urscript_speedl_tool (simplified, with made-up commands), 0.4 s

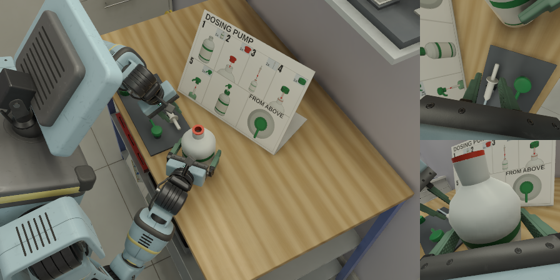R -29 1118 757, 35 21 91, 94 0 -35, 110. L -116 1118 888, 36 92 16, -80 40 -45, 34. Camera 1210, 0 82 58, 100 0 0

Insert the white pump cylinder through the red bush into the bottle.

right: speedl(in_tool([0.000, 0.000, 0.000, 0.00, 0.00, 0.00]), a=5)
right: rq_move(0)
left: speedl(in_tool([-0.008, 0.006, 0.026, -0.05, -0.04, 0.06]), a=5)
left: rq_move(177)
